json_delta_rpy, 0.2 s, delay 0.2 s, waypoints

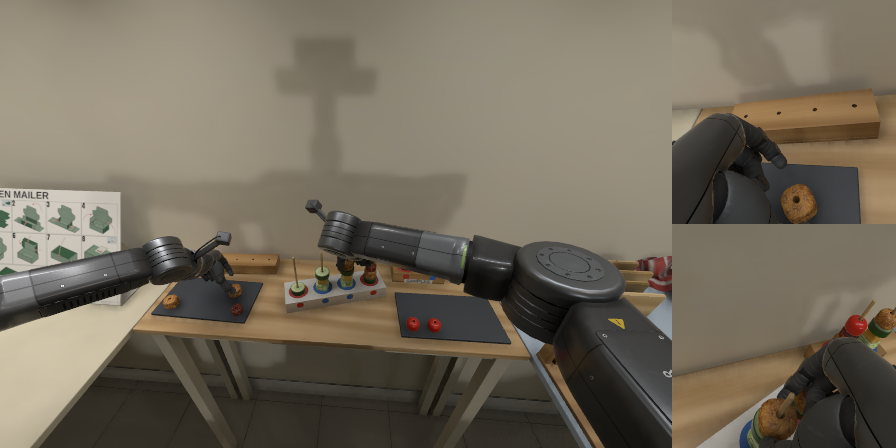R 592 66 111, 22 27 -94, 78 -63 0, 19, tips 14 21 125, 15 67 125, 6 45 64, -10 42 57, -22 41 52. L 527 373 61, 18 -29 -94, -85 -52 0, 34, tips 15 -13 125, 15 -81 126, 6 -43 74, -10 -40 66, -21 -39 60. Base. Camera 88 17 550, 83 13 -54, 16 -99 0

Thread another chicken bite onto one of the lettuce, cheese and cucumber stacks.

{"right": {"rotation": {"roll": -0.1, "pitch": 0.0, "yaw": 0.4}, "grip": 0.05, "thumb": {"thumb_x": 0.2, "thumb_y": 8.0, "thumb_z": -1.1}, "index": {"index_x": 1.3, "index_y": -7.3, "index_z": -1.3}, "middle": {"middle_x": 0.0, "middle_y": 0.1, "middle_z": 0.0}, "ring": {"ring_x": 0.8, "ring_y": -0.6, "ring_z": 0.6}, "little": {"little_x": 0.5, "little_y": -0.5, "little_z": 0.2}}, "left": {"position": {"x": 0.1, "y": 0.2, "z": -0.1}, "rotation": {"roll": 0.0, "pitch": -0.1, "yaw": 0.1}, "thumb": {"thumb_x": 0.1, "thumb_y": -0.1, "thumb_z": 0.0}, "index": {"index_x": 0.0, "index_y": 0.6, "index_z": 0.0}, "middle": {"middle_x": 0.0, "middle_y": -0.1, "middle_z": -0.3}, "little": {"little_x": 0.2, "little_y": -0.1, "little_z": 0.0}}, "base": {"forward": 0.0, "left": -0.7, "turn_left": 0.0}}
